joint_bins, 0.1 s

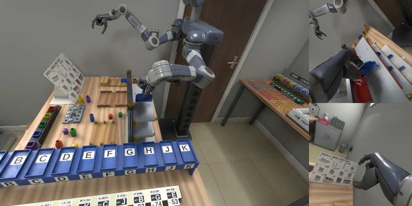R joints -34 85 38 61 -48 -70 6, 725 -79 1319, 40 8 -91, 90 -22 38, 36, tips 15 11 124, 23 82 126, 6 40 64, -10 40 66, -22 40 59. L joints 83 84 -65 54 114 -109 -115, 403 533 1157, 31 -2 -95, -1 100 -3, 0, tips 16 -41 124, 24 -55 125, 8 -54 125, -9 -41 57, -20 -37 57. Torso joints 682. Base. Camera 465 1178 1610, -15 -78 -61, -99 11 10

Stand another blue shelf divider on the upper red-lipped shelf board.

128 128 128 128 128 128 128 92 128 128 128 128 128 128 128 128 128 128 128 128 128 128 128 127 126 127 128 126 129 128 0 128 128 128 128 128 128 128 128 128 128 128 128 128 128 128 128 128 128 128
